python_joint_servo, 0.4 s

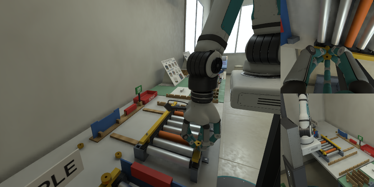R joints -61 19 133 1 27 -166, 243 330 113, 0 1 -100, -70 -72 0, 21, tips 0 -19 145, 17 -5 146, 11 15 146, -11 15 146, -18 -6 146. Torso joints 717. Base. Camera 192 740 421, 51 -80 -31, -85 -51 -8
arm.servo_j([-1.059, 0.329, 2.327, 0.011, 0.479, -2.895])
arm.gripper.move(0.021)
arm.move_thumb(0.000, -0.019, 0.145)
arm.move_index(0.017, -0.005, 0.146)
arm.move_middle(0.011, 0.015, 0.146)
arm.move_ring(-0.011, 0.015, 0.146)
arm.move_little(-0.018, -0.006, 0.146)
torso.move(0.717)
base.move(0.000, 0.000, 0.000)

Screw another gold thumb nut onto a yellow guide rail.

arm.servo_j([-1.061, 0.345, 2.325, 0.011, 0.466, -2.875])
arm.gripper.move(0.007)
arm.move_thumb(0.000, -0.008, 0.140)
arm.move_index(0.000, 0.000, 0.136)
arm.move_middle(-0.001, 0.001, 0.136)
arm.move_ring(-0.001, 0.001, 0.136)
arm.move_little(-0.002, 0.002, 0.137)
